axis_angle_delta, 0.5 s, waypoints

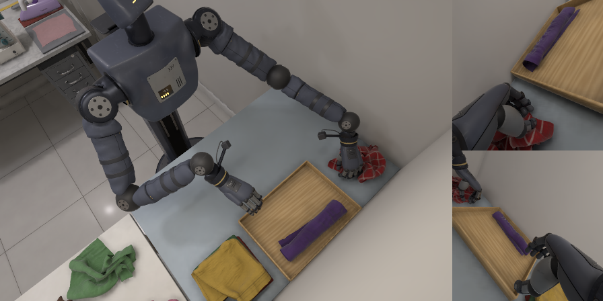R 541 -67 953, 25 6 -97, 94 24 26, 60, tips 15 9 125, 21 84 125, 4 84 126, -13 84 121, -28 87 110. L 702 306 816, 1 -1 -100, -82 57 -2, 13, tips 16 -31 124, 21 -59 125, 4 -59 125, -13 -62 122, -28 -63 109. Base. Camera 736 -276 1835, -38 29 -88, 71 70 -8

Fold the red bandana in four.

right position: 0.1 0.0 0.0; rotation: 0.02 -0.51 -0.86 0.9; gripper: 6.0; thumb: 0.0 0.0 0.0; index: 0.0 0.0 0.0; middle: 0.0 0.0 0.0; ring: 0.0 0.0 0.0; little: 0.0 -0.1 0.0
left position: -0.6 0.5 -0.3; rotation: -0.40 0.92 -0.02 0.1; gripper: 0.0; thumb: 0.0 -0.9 0.0; index: 0.0 1.0 0.0; middle: 0.0 1.0 0.0; ring: 0.0 1.0 0.0; little: 0.0 1.2 0.0
base: 0.0 0.0 0.0
